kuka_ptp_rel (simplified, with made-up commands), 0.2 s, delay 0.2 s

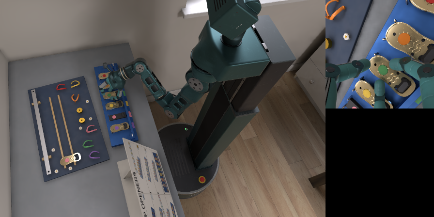R joints 50 7 125 47 -82 142, 432 -223 50, 43 0 -90, -90 -5 -43, 36, tips 0 -26 151, 23 13 152, -23 13 152. Torso joints 579. Base. Camera 419 488 1135, -19 -46 -87, -97 24 9

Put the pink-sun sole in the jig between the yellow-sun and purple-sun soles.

GRIP(50.7)
